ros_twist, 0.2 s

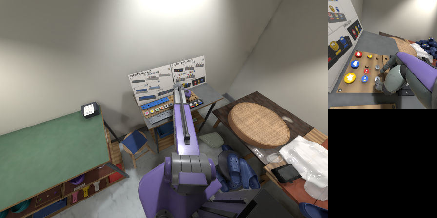R 595 -480 47, 28 -15 -95, -46 -89 1, 9, tips 16 27 121, 15 66 122, 6 36 85, -9 31 76, -18 32 68. Base. Head -31 50. Camera 22 130 814, 54 -33 -77, -52 -85 0

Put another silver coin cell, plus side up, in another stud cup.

twist: {linear: {x: 0.012, y: 0.008, z: -0.025}, angular: {x: 0.01, y: -0.05, z: -0.05}}
gripper: {position: 0.014}
thumb: {thumb_x: 0.000, thumb_y: 0.000, thumb_z: 0.000}
index: {index_x: 0.000, index_y: 0.000, index_z: 0.000}
middle: {middle_x: -0.002, middle_y: -0.005, middle_z: 0.000}
ring: {ring_x: 0.000, ring_y: -0.002, ring_z: 0.002}
little: {little_x: 0.000, little_y: 0.000, little_z: 0.000}
cmd_vel: {linear: {x: 0.000, y: 0.000}, angular: {z: 0.00}}
head: {pan: 0.00, tilt: 0.00}
